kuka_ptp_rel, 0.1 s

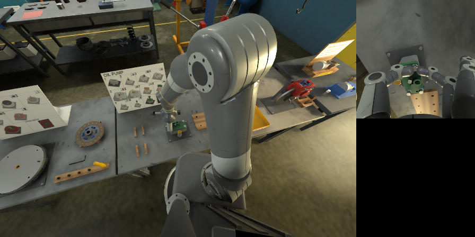R joints -43 20 -2 129 -8 36 22, 366 268 81, 0 0 -100, 99 15 0, 6, tips 0 -16 158, 30 113 167, 0 12 160, -30 116 164. Torso joints 759. Base. Head 8 60. Camera 6 166 791, 50 7 -87, 14 -99 0

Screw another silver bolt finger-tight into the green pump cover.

PTP_REL {A1 -2.26, A2 0.11, A3 -2.58, A4 0.00, A5 1.85, A6 0.07, A7 10.03}
GRIP(0.0)
SET_thumb({thumb_x 0.0, thumb_y 1.6, thumb_z -0.7})
SET_index({index_x 0.0, index_y -2.8, index_z 1.2})
SET_middle({middle_x 0.0, middle_y -0.9, middle_z -0.5})
SET_ring({ring_x 0.0, ring_y -2.3, ring_z 1.2})
